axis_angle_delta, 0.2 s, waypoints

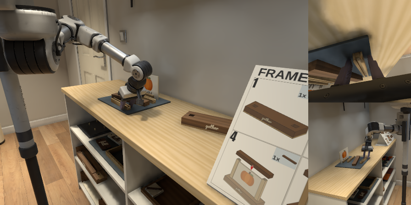R 511 262 24, -22 55 -81, -93 -36 0, 38. Base. Camera 395 -586 327, 27 91 -32, 96 -28 0

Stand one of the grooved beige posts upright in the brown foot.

position: 0.0 0.0 0.0; gripper: 0.0
base: 0.0 0.0 0.0
